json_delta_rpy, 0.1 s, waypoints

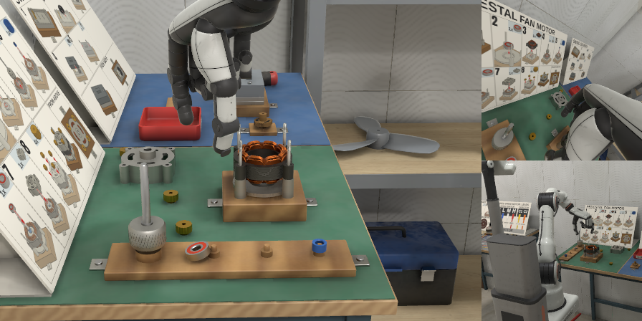R 696 70 155, 1 -4 -100, 40 -92 4, 53, tips 22 16 177, 22 118 178, 9 62 106, -14 57 93, -30 55 85. Camera 729 882 450, -9 -92 -39, -100 10 0

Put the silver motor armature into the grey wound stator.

{"arm": {"position": {"x": 33.6, "y": 34.6, "z": 6.9}, "rotation": {"roll": -0.5, "pitch": -0.9, "yaw": 12.1}, "grip": 0.24, "thumb": {"thumb_x": 0.1, "thumb_y": 13.7, "thumb_z": -17.8}, "index": {"index_x": 1.0, "index_y": -16.6, "index_z": -21.2}, "middle": {"middle_x": 0.1, "middle_y": -0.6, "middle_z": -0.6}, "ring": {"ring_x": -0.1, "ring_y": 0.0, "ring_z": 0.1}, "little": {"little_x": 0.3, "little_y": 0.0, "little_z": 0.1}}}
